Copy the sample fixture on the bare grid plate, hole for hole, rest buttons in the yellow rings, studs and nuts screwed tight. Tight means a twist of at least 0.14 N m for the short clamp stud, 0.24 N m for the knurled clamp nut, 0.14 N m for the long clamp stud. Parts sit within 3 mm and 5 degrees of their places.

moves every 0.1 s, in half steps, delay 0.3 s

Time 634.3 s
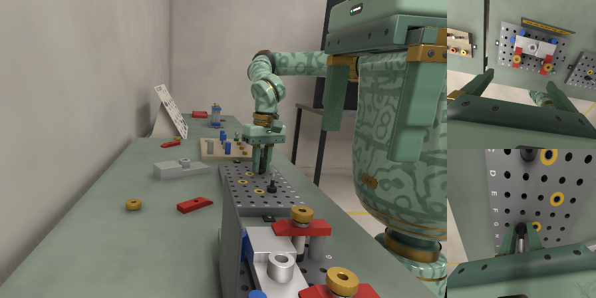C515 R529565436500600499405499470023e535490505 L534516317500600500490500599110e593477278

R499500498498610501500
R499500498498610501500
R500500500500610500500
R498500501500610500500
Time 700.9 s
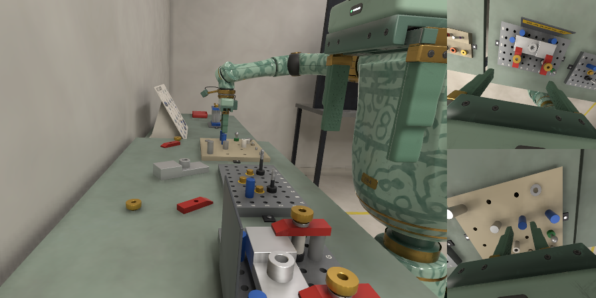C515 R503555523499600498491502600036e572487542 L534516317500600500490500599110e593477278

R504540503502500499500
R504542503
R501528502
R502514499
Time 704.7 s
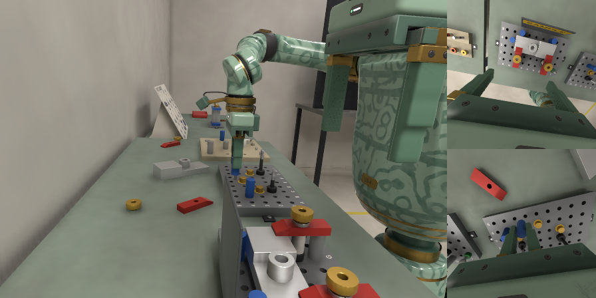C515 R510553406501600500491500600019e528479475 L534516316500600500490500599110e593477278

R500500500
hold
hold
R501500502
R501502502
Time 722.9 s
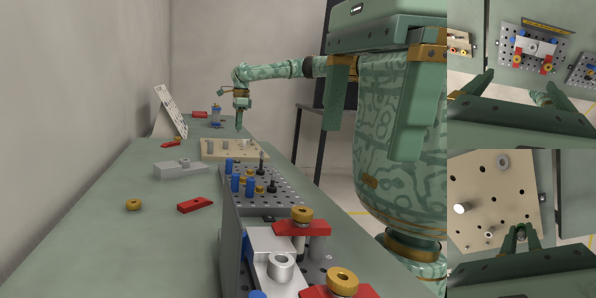C515 R518553536498600499491500600020e589489548 L534516317500600500490500599110e593477278

R527502366e450486488
R526502364e438484481
R528502363e421484469
R528500363
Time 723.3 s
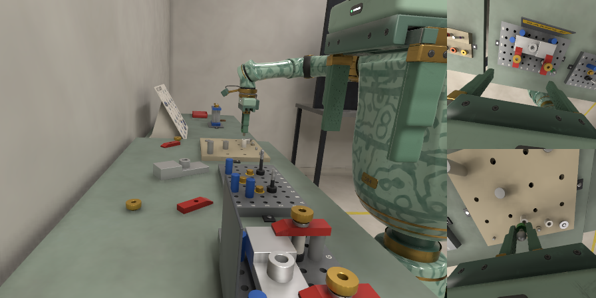C515 R523552511499600500491500600020e586488547 L534516317500600500490500599110e593476278

R527500366497500499500
R527500370
R528504376
R524514391
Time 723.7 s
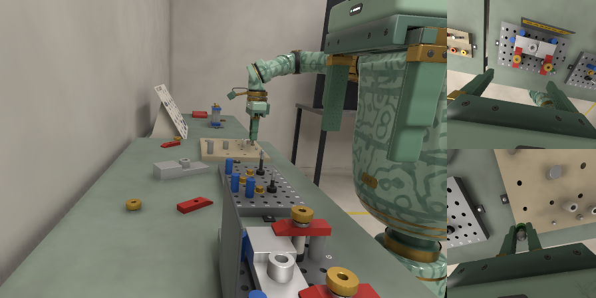C515 R529553483499600500491500600020e570484541 L534516317500600500490500599110e593477278

R520524411
R514536445
R508540474
R504528494
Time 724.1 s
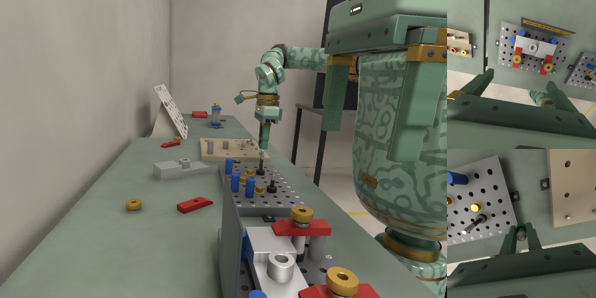C515 R534554458500600500491500600020e550482526 L534516316500600500490500599110e593477278

hold
hold
hold
R500500500
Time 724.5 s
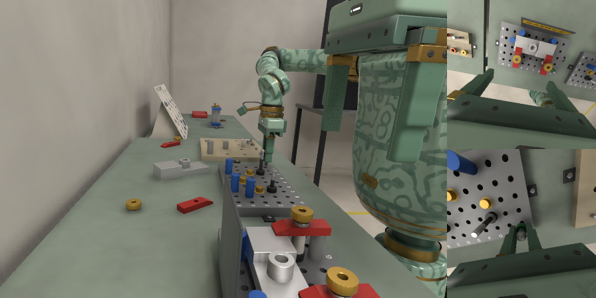C515 R536561451500600499491501600020e544486520 L534516317500600500490500599110e593477278

R499502503
R499506503
R500510500
R502510499
R502510499
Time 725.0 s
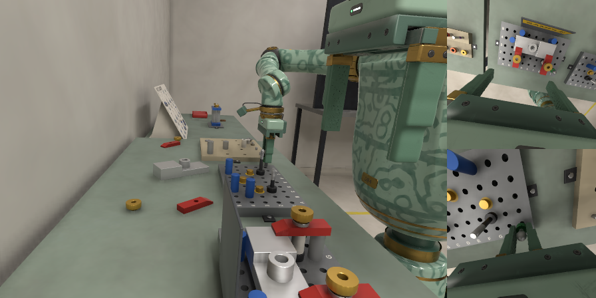C515 R535562451500600499491501600020e544486520 L534516317500600500490500599110e593477278

R502510499
R500510500
R502510499
R502510499
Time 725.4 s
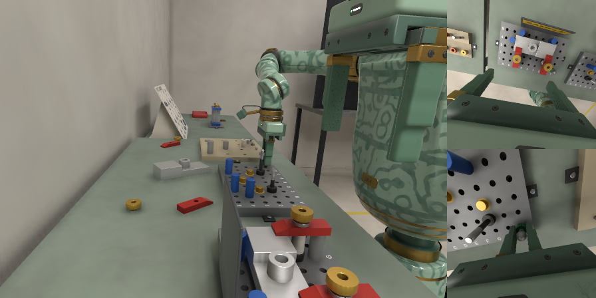C515 R535564451500600499491501600020e544487520 L534516317500600500490500599110e593477278

R502506499
hold
hold
R500498500
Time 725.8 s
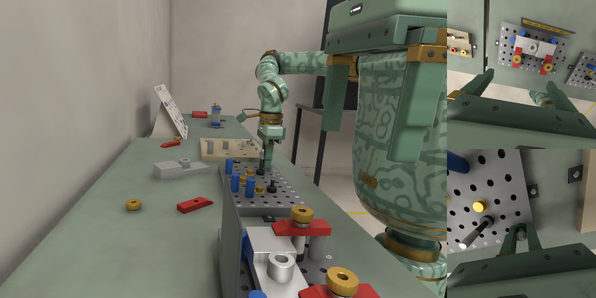C515 R535566451500600499491501600020e544489519 L534516317500600500490500599110e593477278

hold
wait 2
R502500499500500500510
hold
hold
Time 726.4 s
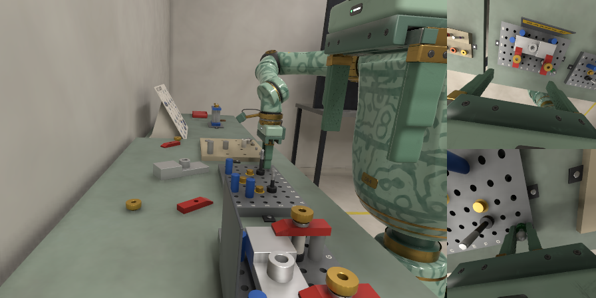C515 R535566451500600499491501600020e544489519 L534516317500600500490500599110e593477278

hold
R500498500
R500480500
R500454500
R501428502
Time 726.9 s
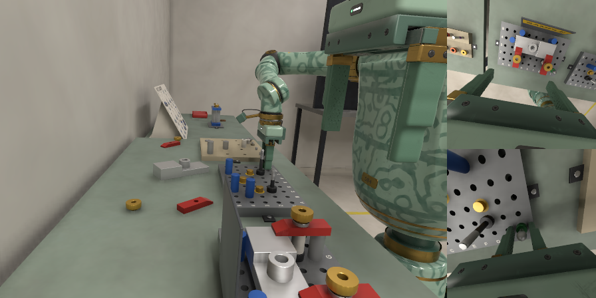C515 R535566451500600499491501600030e544489519 L534516317500600500490500599110e593477278

R499416503500500500507
R490424520
R476446547
R461472572
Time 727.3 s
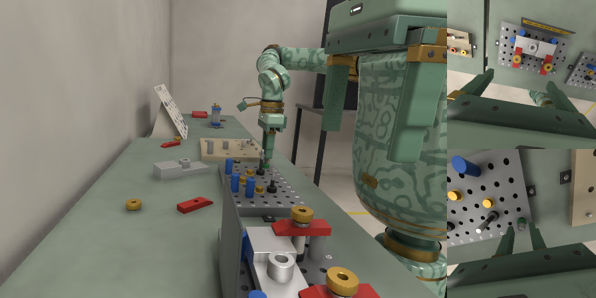C515 R535555451500600499491501600030e545484520 L534516317500600500490500599110e593477278

R454496586
R451510589
R450514592
R451514594
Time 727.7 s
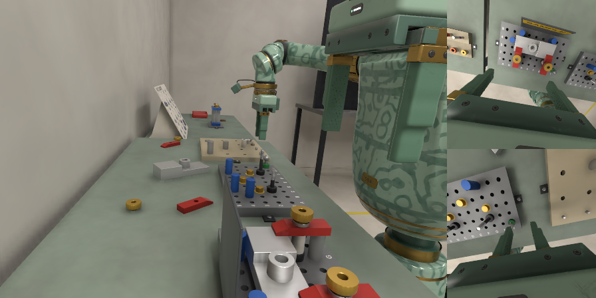C515 R529546462500600498491502600037e552478528 L534516317500600500490500599110e593477278

R451514594
R449516595
R449516593
R452518587
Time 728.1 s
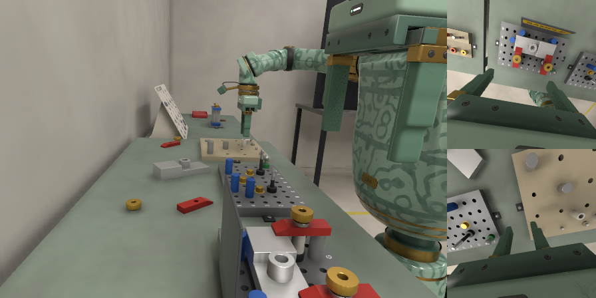C515 R519549481500600498491502600037e563482537 L534516317500600500490500599110e593477278

R459522577
R469530557
R481534531
R493526512503498501500
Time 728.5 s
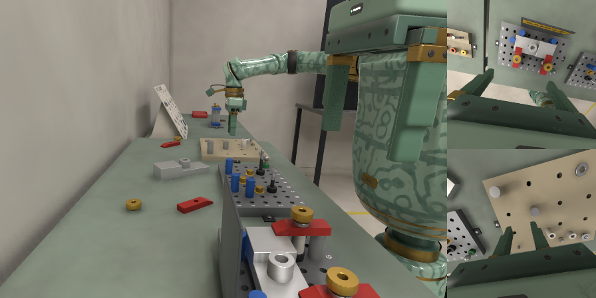C515 R509552499500600498491502600037e568485540 L534516317500600500490500599110e593477278

hold
R500502500501500502500
hold
hold
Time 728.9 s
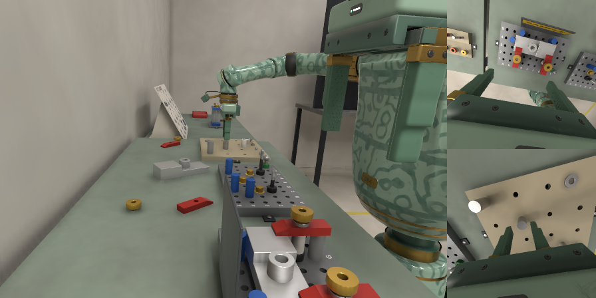C515 R505558506500600499490501600037e567488540 L534516317500600500490500599110e593477278

R500510500
R503528501
R503534501
R503528501
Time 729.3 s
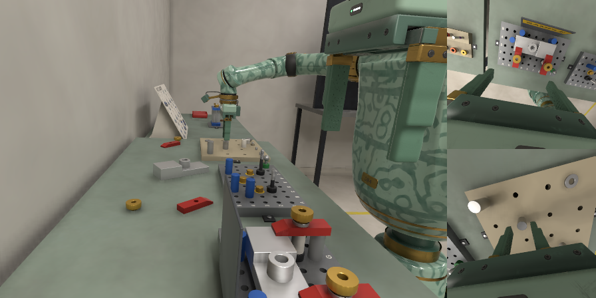C515 R505558506499600499490501600037e567488540 L534516317500600500490500599110e593477278

R500514500
hold
R500500500
R500500500500500500462
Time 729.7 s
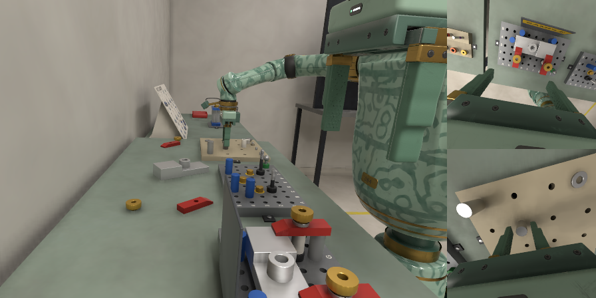C515 R505564506499600499491501600037e567489539 L534516317500600500490500599110e593477278

hold
hold
hold
hold
hold
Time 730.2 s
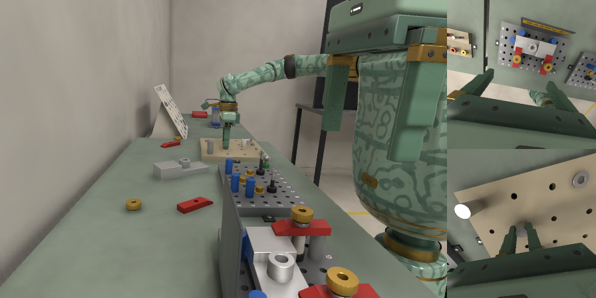C515 R505565506499600499491501600021e566490539 L534516317500600500490500599110e593477278

R502478499
R501456497
R506438484e506476504
R514432465e500472500
R523442436
R530458413
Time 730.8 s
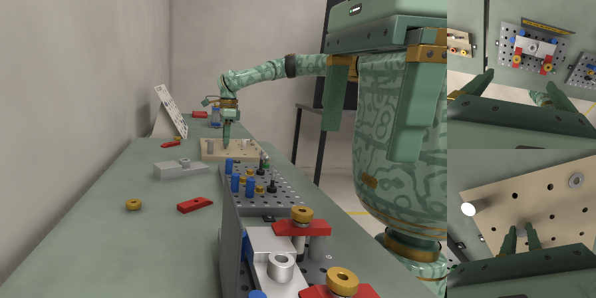C515 R505561506499600499490501600021e567489540 L534516317500600500490500599110e593477278

R536468393
R543468380
R545470375
R544470373
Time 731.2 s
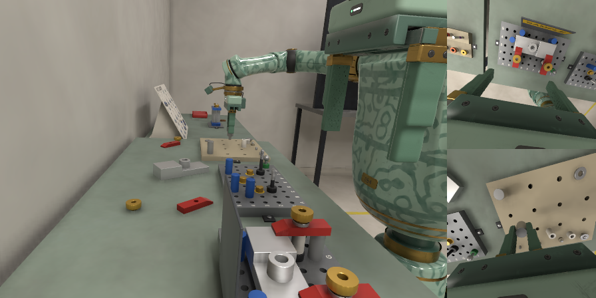C515 R509549494499600499490501600021e565484539 L534516317500600500490500599110e593477278

R544470373
R544468373
R544468373
R545468370
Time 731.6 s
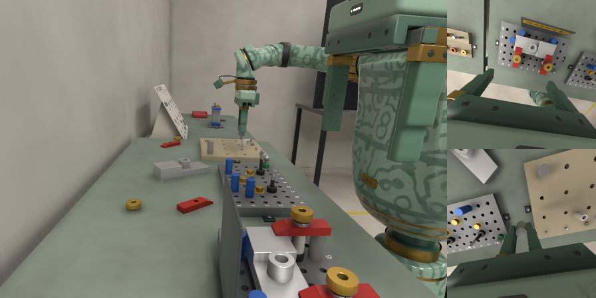C515 R518543468499600499490500600021e555479530 L534516317500600500490500599110e593477278

R544470373
R544470373
R542470378
R539474386
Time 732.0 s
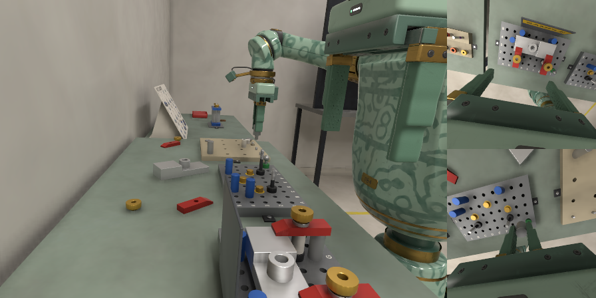C515 R527537442500600500490500600021e541470512 L534516317500600500490500599110e593477278

R536496399
R530522417
R517556452
R507582481
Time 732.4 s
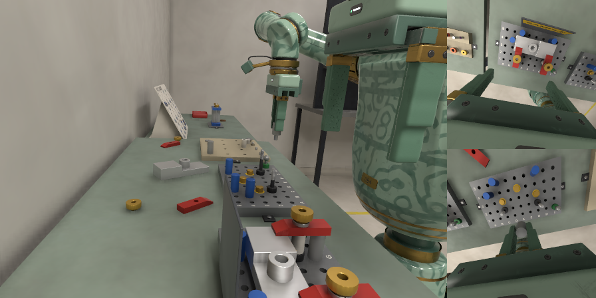C515 R536531417500600500490500600021e534462488 L534516316500600500490500599110e593477278

R503594496
R502592499
R502576499498500501500
R502554499
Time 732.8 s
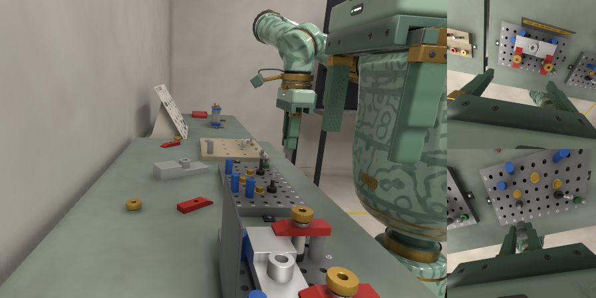C515 R540541406500600500490500600021e531467475 L534516316500600500490500599110e593477278

R502528499
hold
R500500500
hold
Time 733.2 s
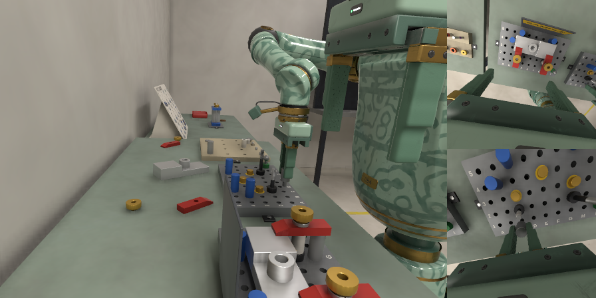C515 R540557406500600499490501600021e528478473 L534516316500600500490500599110e593477278

hold
hold
R501498502
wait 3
R503500501
R504502503
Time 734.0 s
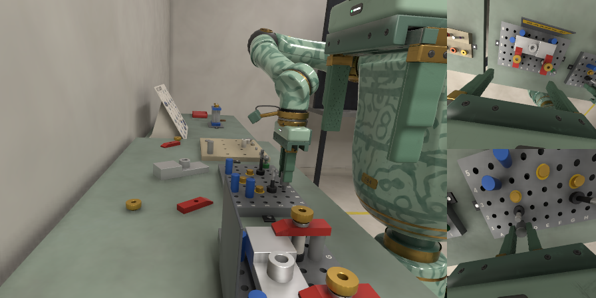C515 R540559406500600499491501600021e528478473 L534516317500600500490500599110e593477278

R504504503
R501508502
R501510502
R501510502
R503510501
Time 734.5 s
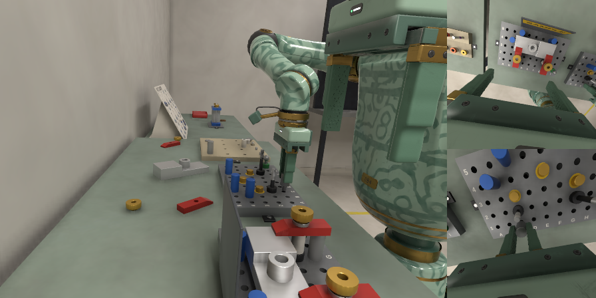C515 R540559406500600499491501600021e528479473 L534516317500600500490500599110e593477278

R502510499
R502510499
R503510501
R503508501
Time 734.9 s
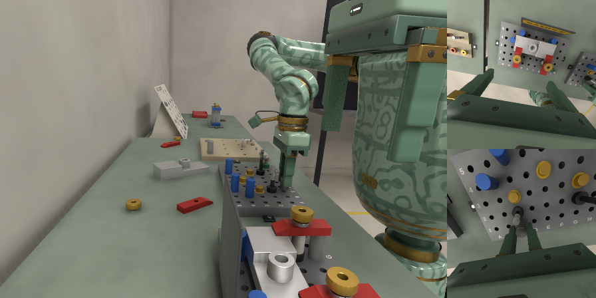C515 R540562406500600499491501600021e528480473 L534516317500600500490500599110e593477278

hold
hold
R500498500
hold
hold
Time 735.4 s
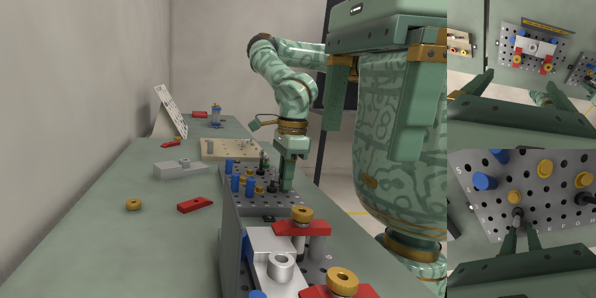C515 R540563406500600499491501600021e528482472 L534516317500600500490500599110e593477278

hold
R501500502500500500510
hold
R502498499
R502478499
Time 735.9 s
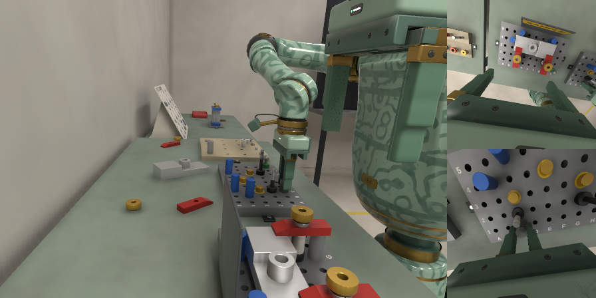C515 R540563406500600499491501600021e528482472 L534516317500600500490500599110e593477278

R501448502
R497424508
R493412512500500500507
R479430534
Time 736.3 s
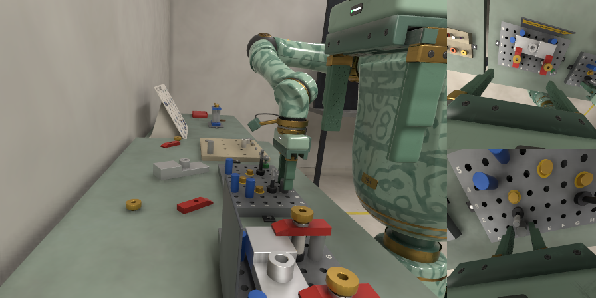C515 R540562406500600499491501600031e528481473 L534516317500600500490500599110e593477278

R463460562
R447486589
R439500606
R436506612e529526608
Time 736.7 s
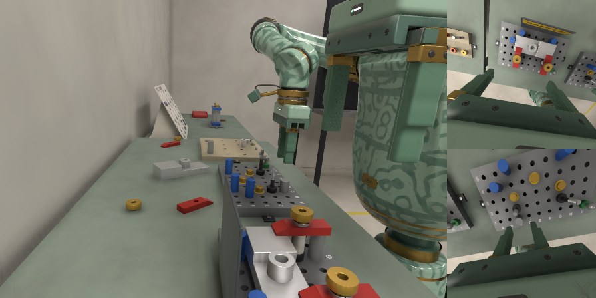C515 R538546410500600498490501600038e530469479 L534516316500600500490500599110e593477278

R434508613
R431508616
R432508618
R430508619
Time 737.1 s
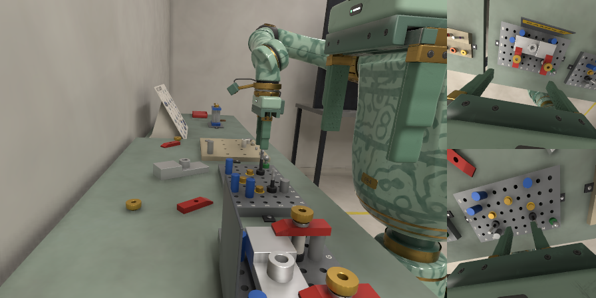C515 R526545430500600498490502599038e535472500 L534516317500600500490500599110e593477278

R431508616
R431508616
R432508614
R439512604
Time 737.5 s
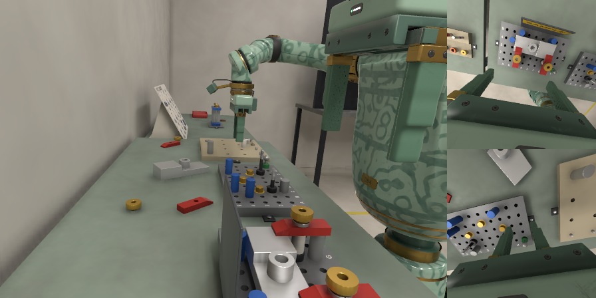C515 R511546454500600498490502599038e544477518 L534516317500600500490500599110e593477278

R447516589
R461524563
R476532538
R490526516
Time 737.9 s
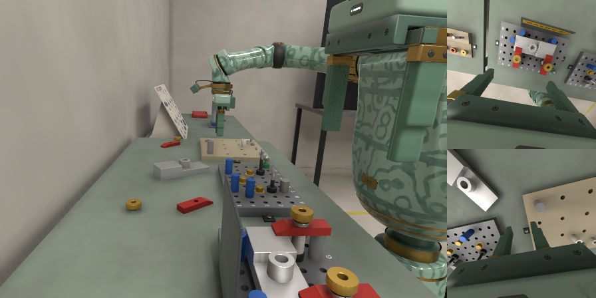C515 R497548478500600498490502599038e550481526 L534516317500600500490500599110e593477278

hold
hold
hold
R500500500
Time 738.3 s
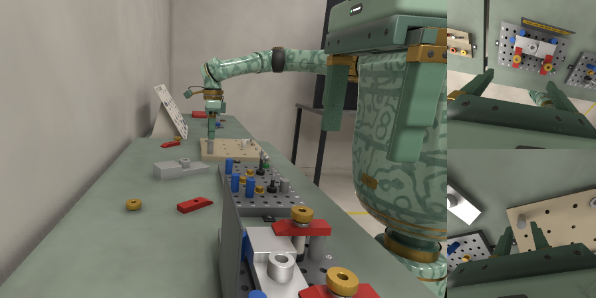C515 R492554487500600498490502600038e551485527 L534516317500600500490500599110e593477278

hold
R502506499
R502524499
R502538499
R502538499
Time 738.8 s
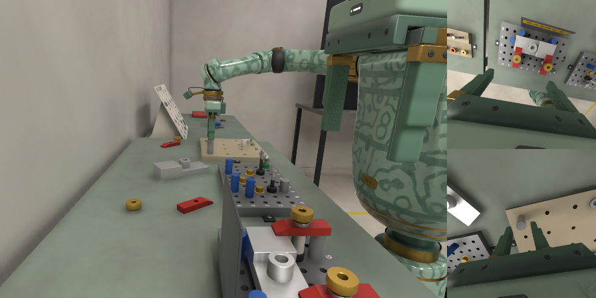C515 R491554487499600498490501600038e551485527 L534516317500600500490500599110e593477278

R502526499
R500512500
R500502500
hold
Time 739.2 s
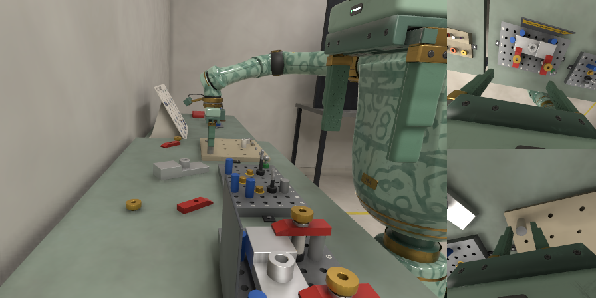C515 R492561487499600498490502600038e550488526 L534516317500600500490500599110e593477278

R503498501500500500462
hold
hold
hold
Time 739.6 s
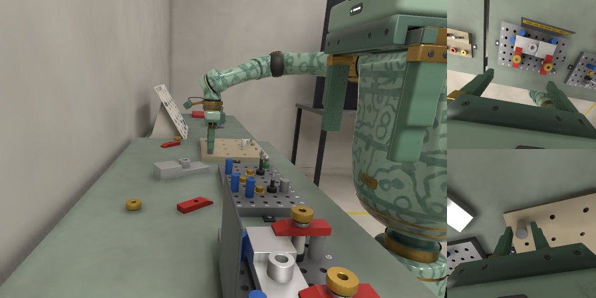C515 R491562487499600498490501600038e550489526 L534516317500600500490500599110e593477278

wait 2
R500478500
R504458498
R519444480
R539444457
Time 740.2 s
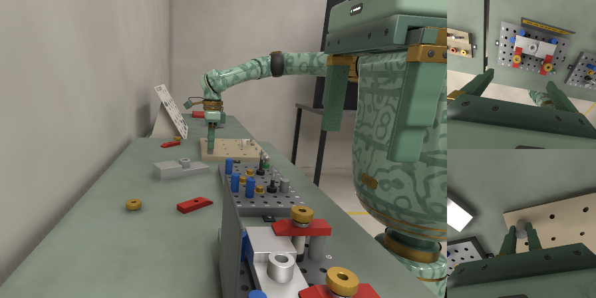C515 R492562487499600498490501600021e550489526 L534516317500600500490500599110e593477278

R557458438
R567472426
R573480419e489476485
R574482417
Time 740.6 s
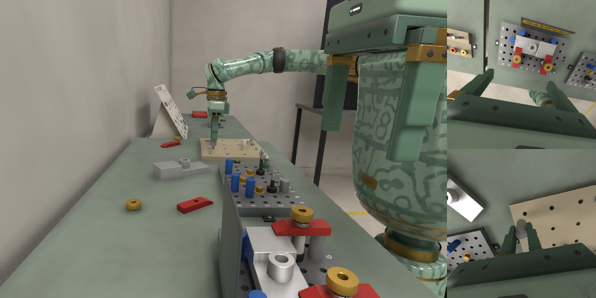C515 R496553483499600498490501600021e551484528 L534516317500600500490500599110e593477278

R577484415
R577482415
R577482415
R575484416
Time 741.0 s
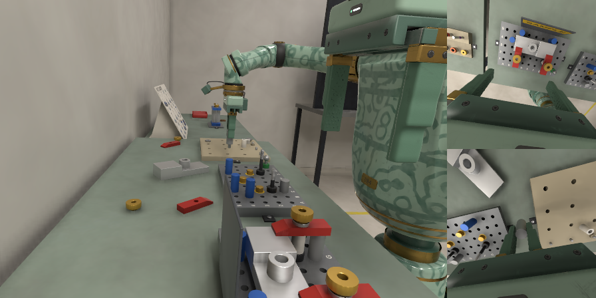C515 R510548467499600499490501600021e550480526 L534516317500600500490500599110e593477278

R574488417
R566496425
R551524443
R534554464
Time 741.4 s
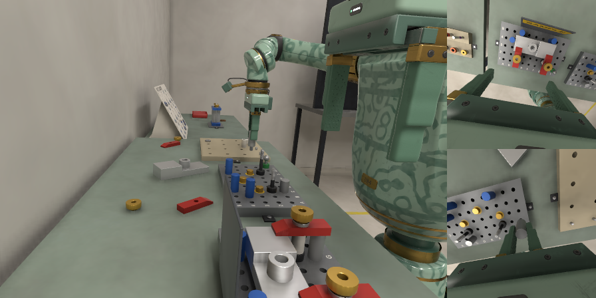C515 R526545449499600499490501600021e544474517 L534516317500600500490500599110e593477278

R518562483
R506550495
R502528499
hold
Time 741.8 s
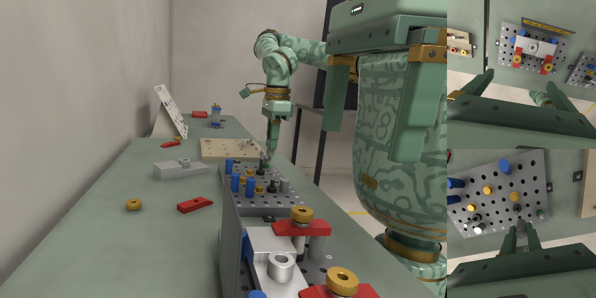C515 R536549437500600499490501600021e537475506 L534516316500600500490500599110e593477278

hold
hold
hold
R503502501
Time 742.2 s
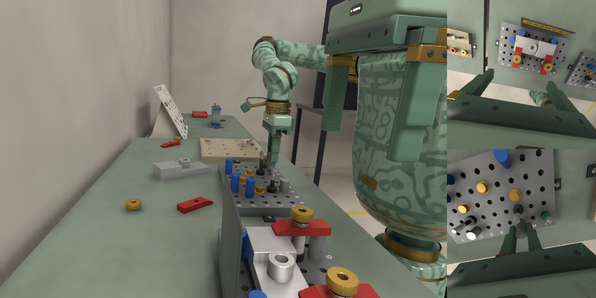C515 R537556436500600499490501600021e536479505 L534516317500600500490500599110e593477278

R503504501
R502508499
R502510499
R502510499
R502510499
